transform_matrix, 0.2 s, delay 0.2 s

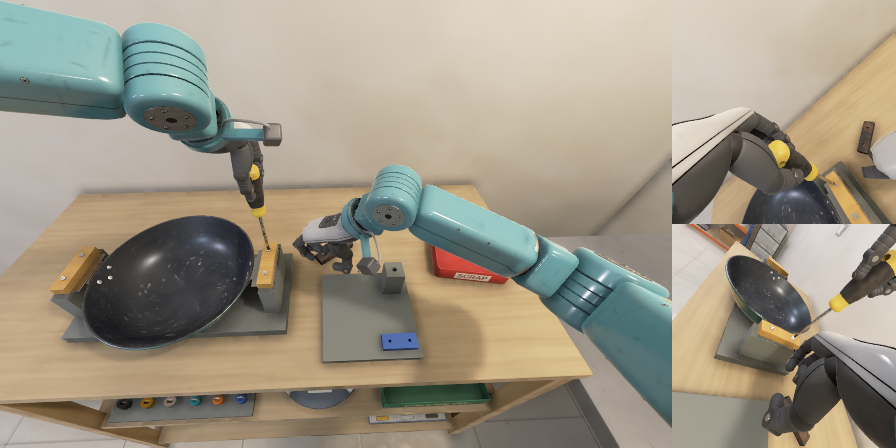R 458 3 142, 0 0 -100, 48 88 0, 23, tips 16 21 106, 17 73 108, 6 44 74. L 516 119 294, 0 0 -100, -100 -1 0, 22, tips 17 -26 124, 24 -64 126, 6 -62 125. Base. Head -3 46. Camera 144 -4 576, 70 -4 -72, -5 -100 0
right matrix: -0.876 0.482 -0.002 0.458 0.482 0.876 -0.001 0.003 0.001 -0.002 -1.000 0.142; gripper: 0.023; thumb: 0.016 0.021 0.106; index: 0.017 0.073 0.108; middle: 0.006 0.044 0.074
left matrix: 0.011 -1.000 0.002 0.516 -1.000 -0.011 0.004 0.119 -0.004 -0.002 -1.000 0.294; gripper: 0.022; thumb: 0.017 -0.026 0.124; index: 0.024 -0.064 0.126; middle: 0.006 -0.062 0.125
base: 0.000 0.000 0.000
head: -0.051 0.798

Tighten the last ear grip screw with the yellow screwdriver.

right matrix: -0.876 0.482 -0.002 0.459 0.482 0.876 -0.002 0.003 0.001 -0.002 -1.000 0.142; index: 0.017 0.074 0.108
left matrix: -0.688 -0.726 -0.001 0.515 -0.726 0.688 -0.001 0.117 0.001 0.000 -1.000 0.291; gripper: 0.008; thumb: 0.019 -0.047 0.118; index: 0.021 -0.051 0.122; middle: 0.006 -0.055 0.122
